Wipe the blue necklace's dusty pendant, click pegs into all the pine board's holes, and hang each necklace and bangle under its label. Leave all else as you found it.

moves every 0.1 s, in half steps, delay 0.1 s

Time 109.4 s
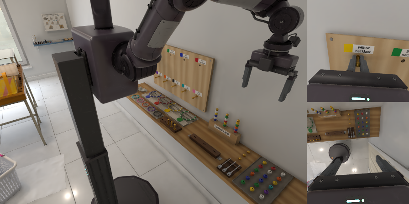C531 R583571377500600500557500418110e513494352 L505600620582500557557500418012e420619514

L518498516
L506500506
L496500500
L495500497
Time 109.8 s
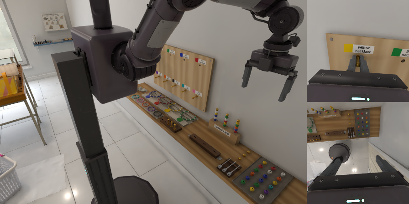C531 R584571377500600500557500418110e513494352 L505600620582500557557500418011e420619514

hold
hold
hold
L498500496500502500513
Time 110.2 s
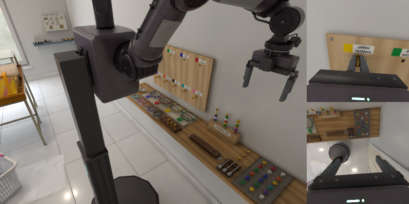C531 R584572377500600500557500418110e513494352 L505600620582500557557500418011e420619513

hold
hold
hold
hold
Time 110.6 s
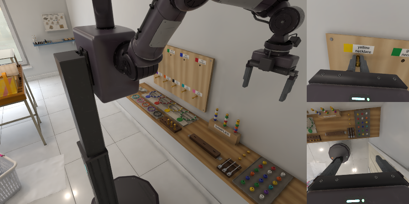C531 R584572377500600500557500418110e512494352 L505600620582500557557500418011e420619513

hold
L492496497
L473498483
L452504463498500503497e475512464
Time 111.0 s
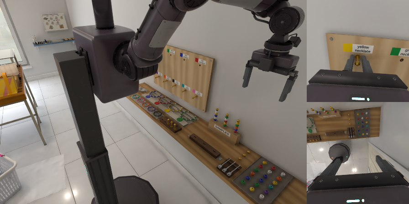C531 R584572377500600500557500418110e512494352 L505600619583500556556500417024e419620513

L449520433493500512500
L460538409487500520500
L487554400483502527500
L513568400477502533500
